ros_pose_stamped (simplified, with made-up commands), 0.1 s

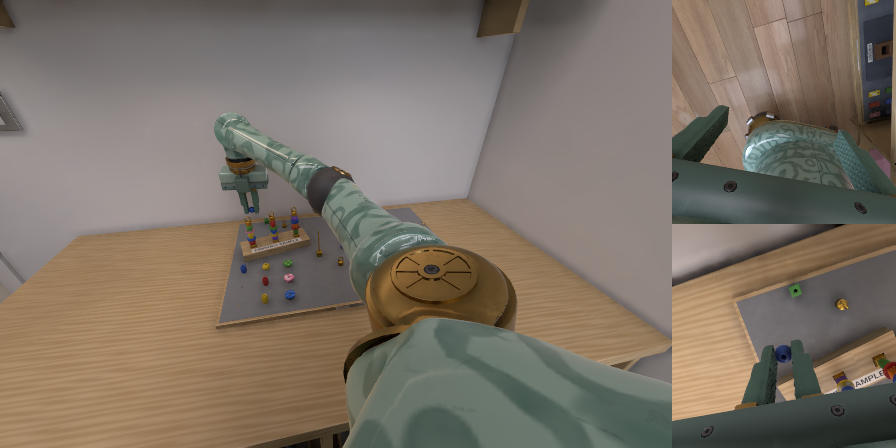R 544 -626 946, 5 -10 -99, -91 -40 -1, 16. L 384 147 582, 0 0 -100, 0 -100 0, 110. Base. Head -74 32. Camera 140 -86 1285, 24 -82 -53, -96 -28 0
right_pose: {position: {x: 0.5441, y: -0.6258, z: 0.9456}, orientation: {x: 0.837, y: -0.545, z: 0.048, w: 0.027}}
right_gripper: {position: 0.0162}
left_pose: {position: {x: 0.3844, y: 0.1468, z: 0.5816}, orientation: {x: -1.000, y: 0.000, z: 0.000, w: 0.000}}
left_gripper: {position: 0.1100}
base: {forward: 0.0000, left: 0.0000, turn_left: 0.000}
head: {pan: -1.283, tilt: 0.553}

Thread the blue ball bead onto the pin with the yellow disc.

right_pose: {position: {x: 0.5051, y: -0.6367, z: 0.9769}, orientation: {x: 0.837, y: -0.545, z: 0.046, w: 0.027}}
right_gripper: {position: 0.0000}
left_pose: {position: {x: 0.3843, y: 0.1466, z: 0.5818}, orientation: {x: -1.000, y: 0.000, z: 0.000, w: 0.000}}
base: {forward: 0.0000, left: 0.0000, turn_left: -0.001}
head: {pan: -1.281, tilt: 0.554}
